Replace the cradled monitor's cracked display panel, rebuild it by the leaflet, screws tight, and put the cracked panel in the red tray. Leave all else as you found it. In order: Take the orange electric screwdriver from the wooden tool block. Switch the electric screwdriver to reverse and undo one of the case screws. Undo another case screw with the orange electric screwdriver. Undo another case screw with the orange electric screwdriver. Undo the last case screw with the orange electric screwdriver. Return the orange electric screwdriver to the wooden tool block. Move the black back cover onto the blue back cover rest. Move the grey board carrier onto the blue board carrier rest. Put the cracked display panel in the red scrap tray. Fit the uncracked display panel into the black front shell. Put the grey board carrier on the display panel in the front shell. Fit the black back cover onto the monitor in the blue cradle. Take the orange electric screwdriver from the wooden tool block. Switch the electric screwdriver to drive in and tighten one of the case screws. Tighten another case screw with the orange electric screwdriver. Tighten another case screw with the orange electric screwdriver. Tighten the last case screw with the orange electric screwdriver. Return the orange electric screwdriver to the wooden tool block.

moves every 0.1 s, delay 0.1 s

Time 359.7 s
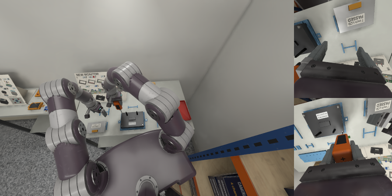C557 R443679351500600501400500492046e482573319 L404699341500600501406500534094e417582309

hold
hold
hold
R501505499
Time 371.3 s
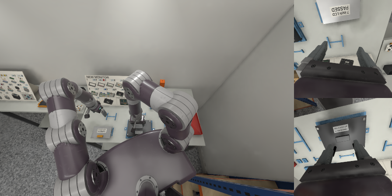C557 R483702318500600500400500503066e492576311 L404699340500600500406500534094e418581308

hold
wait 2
R500500500
hold
hold
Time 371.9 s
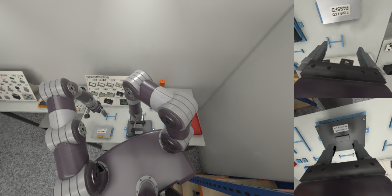C557 R483702318500600500400500503066e492576311 L404699340500600500406500534094e418581308

hold
R502507499500500500510e502508499 Le500501501
R502515500e503517499 Le500500501
R502526500e499526502 Le500500501
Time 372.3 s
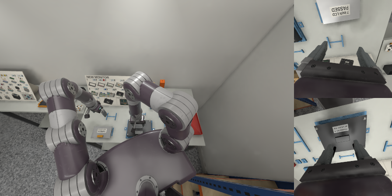C557 R483705318500600500400500503076e492578311 L404699340500600500406500534094e418581308

R502533500e495533506 Le500501501
R502531500e496530504 Le500500500
R501523499e499523502 Le500500500
R501513499e499513501
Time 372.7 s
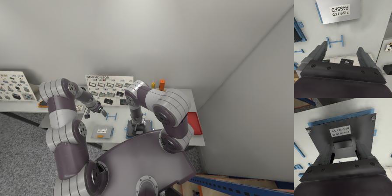C557 R483718319501600499400501503076e491591312 L404700340500600500406500534094e418582308

R501505499e499506501
Re500502500
hold
hold
hold
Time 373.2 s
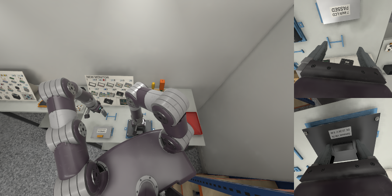C557 R483720319500600500400500503076e491594313 L404699340500600500406500534094e418581308

R501499499500500500460
R501499499500500500460
R500499499500500500460
R500500499500500500490
R501499500500500500490
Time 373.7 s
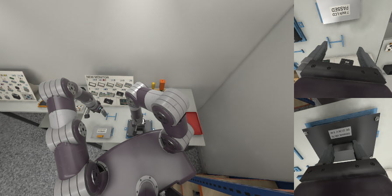C557 R483720319500600500400500503060e491593312 L404699340500600500406500534094e418581308

R501498500500500500490
R501497499
R501495499
R501494499
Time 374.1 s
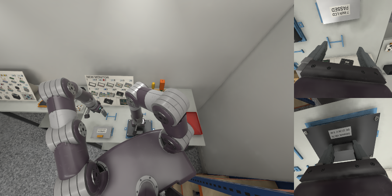C557 R483720319500600500400500503060e491593312 L404699340500600500406500534094e418581308

R501495499
R500496499
hold
hold
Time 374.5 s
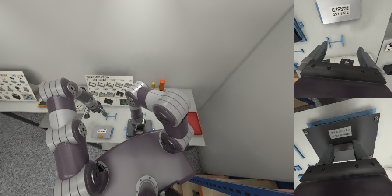C557 R483718319500600500400500503060e491591312 L404699340500600500406500534094e418581308

hold
R501494499 L510501497500504500460
R501489499 L522503495500508500460
R501483500 L535505493500513500463
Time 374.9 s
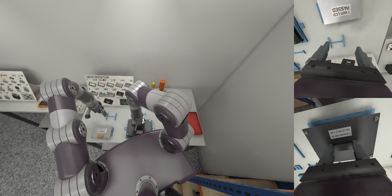C557 R484716318500600500400500503060e492591312 L407699340500600500407500538067e419581308

R502479500 L545506492500517500500
R504483500 L549507491500518500500
R509490501 L549508490500518500500
R523495503 L548508491500518500500
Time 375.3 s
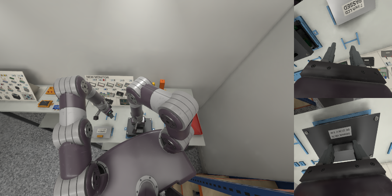C557 R484710319500600500400500503060e493584311 L426703337500600500419500559045e429580311

R537497505 L548508491500518500500
R546499507 L549508491500519499500
R549499507e532499524 L549508490500519499500e518504502
R549498507e536499524 L549509490500518499500e517503501
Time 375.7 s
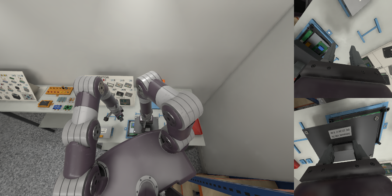C557 R501709322499600500400499502060e502582316 L446706333500600500439500579045e445582313

R548498508 L549508491500518500500
R549500505 L549508491500518501500
R549502503 L549508491500519500500
R547506496 L548508490500519499500
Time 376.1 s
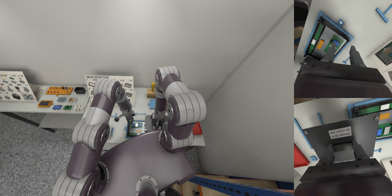C557 R522709325499600499400499502060e520582325 L467710330499600500462500593045e461585312

R545511490 L548508491500518499500
R543516484 L548508491500518499500
R540518480 L546508490500518499500
R532516481500501499500 L538506492501515499500
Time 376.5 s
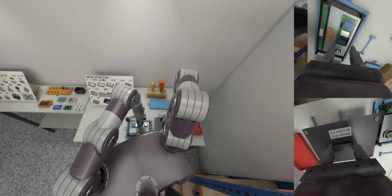C557 R542715320499600500400499502060e541587327 L488714326500600500489500599045e477590308

R523513485 L527504494500510499500
R512513491 L513501497500505499500
R503512496 L503500499
R499508499
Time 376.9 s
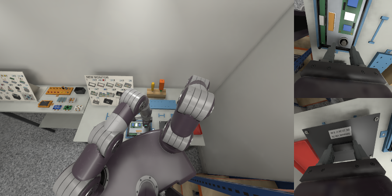C557 R550722316500600500400500503060e554594324 L497716325500600500502500600045e485593305

R499504500
hold
hold
hold
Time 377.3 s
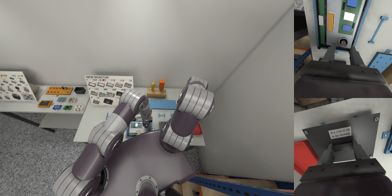C557 R550724316501600500400501503060e555597325 L497716325500600500502500600045e485593304

hold
L499499499
L499498498
hold
L499499499
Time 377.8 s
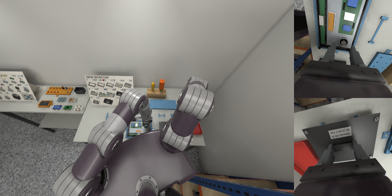C557 R550723316501600500400501503060e555597325 L497716324500600500502500600045e485593304

hold
hold
R500500499500500500517 L499507500
L499516500
L499522500
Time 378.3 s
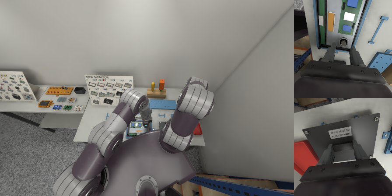C557 R550724316501600500400501503062e555597325 L497717325500600500502500600045e485594305

L499522500
R500496499 L499515499
R500491499 L500507499
R500476499e498476491 Le501503499
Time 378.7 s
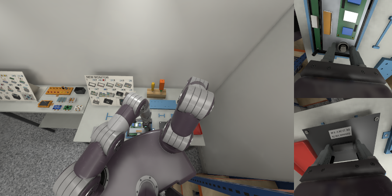C557 R550723316500600500400500503077e555597324 L497726325500600500502500600045e485602306

R500463499
R500464498
R499473498
R499485499
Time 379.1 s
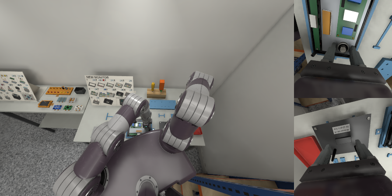C557 R551711316501600500400501503077e553584321 L497727325500600500502500600045e486603306

hold
hold
hold
R500499499500500501486 L499499499500500500460
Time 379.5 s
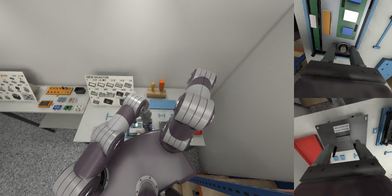C557 R551707316501600500400501503077e552580319 L497727325500600500502500600045e486603306

L499499499500500500460
L499499499500500500466
R499499499
R499498500
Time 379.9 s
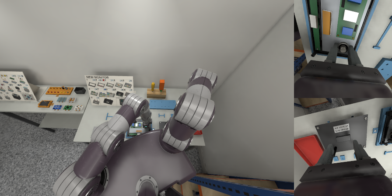C557 R551707316500600499400500503063e553580319 L497727325500600500502500600034e485603306

R497492506 L500498499
R494485513 L500495499
R491476522 L499487499
R489469529 L499481499
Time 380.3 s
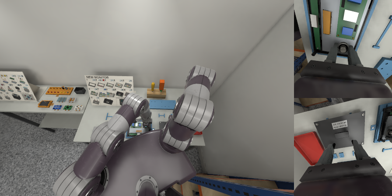C557 R549703320500600499400500503063e550577319 L497725325500600500502500600034e485602306

R486467530500500500500 L499477500
R483469528 L498478500
R476475522e479479509 L495483501e498490498
R467482515e476485508 L490490504
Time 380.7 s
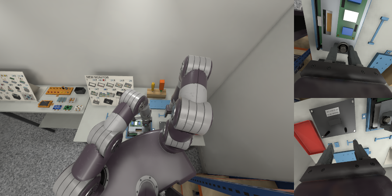C557 R542689333500600500400500503063e540565319 L496716325500600500502500600034e485594305

R459491508e470494501 L476495511
R452496502500499500500e467498499 L461498518e487499506
R449498498 L454499521
R448499497 L452498522
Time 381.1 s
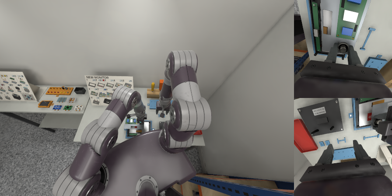C557 R524686336501600500400501502063e527561320 L484715331500600500502500600034e477592308

R449499497 L453499522
R450500496 L453500521
R452503494 L453503520
R456508490 L452506518501500501500
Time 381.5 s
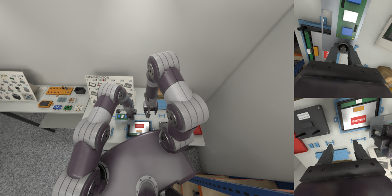C557 R503686335501600500400501502063e512561318 L464716341501600499502501600034e461594314

R464516484 L452510515
R473525479 L452513514
R481532474e470528502 L453515513
R486536471e464531506 L455515512
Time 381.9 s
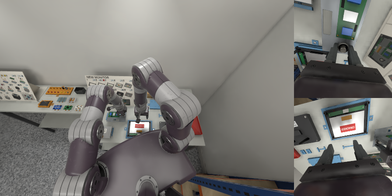C557 R489695328501600500400501502063e500568317 L444721347501600499502501600034e446600317

R488538470501500501500e463535502 L462513509
R488537471e467537495 L472511507
R492530475e477531493 L486511503e494509500
R496520483 L496510501
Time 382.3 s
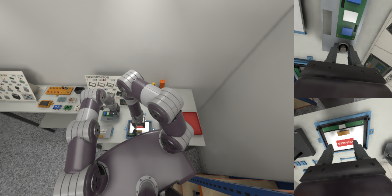C557 R484710316501600500400501503063e484581317 L430726351501600500502500600034e436607317

R499510491 L500508499
L501505499
R500500499
hold
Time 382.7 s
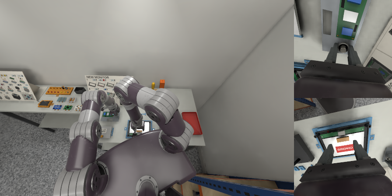C557 R483715313500600500400500502063e480588315 L429730351500600500502500600034e434611318

hold
hold
R501508499 L500500500500500500528
R501518500
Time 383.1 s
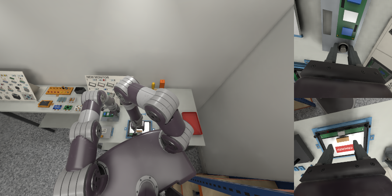C557 R483715313500600500400500502063e480588315 L429730351500600500502500600034e434611318

R500525500
R500526500
R500518499500500500500 L500498499
R501508499 L500495499
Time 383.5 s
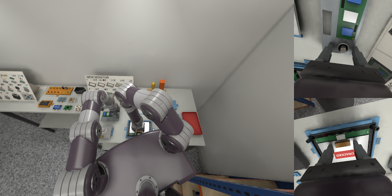C557 R483726313500600500400500502063e478598317 L429730352500600500502500600062e434612318

L500487499
L500481499
L501481499
R500499499 L501485499
